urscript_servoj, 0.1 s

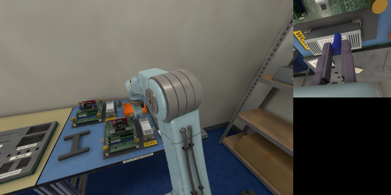R joints -24 17 -17 101 -15 73 75, 510 83 98, 0 0 -100, 100 -1 0, 15. Torso joints 387. Camera 26 160 528, 82 -23 -53, -28 -96 0
servoj([-0.4107, 0.2990, -0.2891, 1.7675, -0.2593, 1.2777, 1.3099])
rq_move(202)
set_torso([0.387])

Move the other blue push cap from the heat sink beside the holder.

servoj([-0.2948, 0.3308, -0.3151, 1.7529, -0.2360, 1.2623, 1.1683])
rq_move(254)
